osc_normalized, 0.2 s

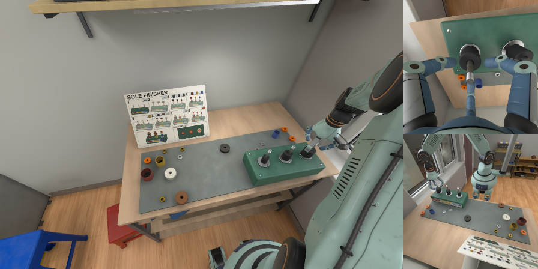R 352 -383 963, 0 0 -100, 59 81 0, 56, tips 0 -37 138, 31 18 137, -31 18 138. Base. Camera 47 194 1534, 63 -13 -76, -21 -98 0

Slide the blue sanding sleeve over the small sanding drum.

[0.192, 0.019, 0.104, -0.002, 0.010, 0.014, 0.33, 0.000, 0.019, -0.025, -0.005, -0.003, 0.006, 0.006, -0.003, 0.000, 0.000, 0.000, 0.000]
